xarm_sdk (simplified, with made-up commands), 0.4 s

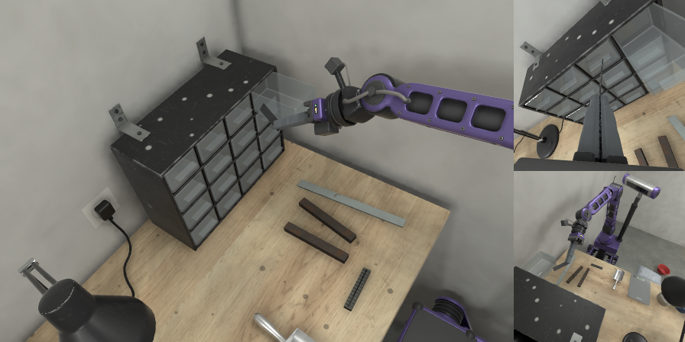R 664 -58 299, 83 13 -54, -28 -74 -61, 0. Camera 267 441 902, 46 -46 -76, -80 -59 -12
arm.set_servo_cartesian([664.3, -58.3, 298.9, -131.6, -35.4, -53.9])
arm.set_gripper_position(3)

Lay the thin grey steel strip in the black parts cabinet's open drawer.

arm.set_servo_cartesian([668.4, -105.6, 336.2, -145.5, -39.4, -31.9])
arm.set_gripper_position(0)
